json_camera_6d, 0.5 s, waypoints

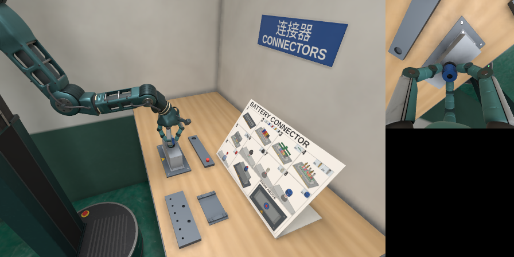R -96 51 859, 2 83 56, -85 31 -42, 34, tips 0 -26 152, 21 12 152, -22 13 152. Base. Camera 1432, -2 -83 -56
{"arm": {"position": [-0.096, 0.051, 0.859], "rotation": [0.525, 0.467, -0.712, -0.851, 0.312, -0.423], "gripper": 0.034, "thumb": [0.000, -0.026, 0.152], "index": [0.021, 0.012, 0.152], "middle": [-0.022, 0.013, 0.152]}, "base": [0.000, 0.000, 0.000]}

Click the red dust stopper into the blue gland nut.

{"arm": {"position": [-0.096, 0.044, 0.853], "rotation": [0.524, 0.468, -0.711, -0.851, 0.310, -0.423], "gripper": 0.041, "thumb": [0.000, -0.028, 0.153], "index": [0.025, 0.014, 0.152], "middle": [-0.025, 0.014, 0.153]}, "base": [0.000, 0.000, 0.000]}
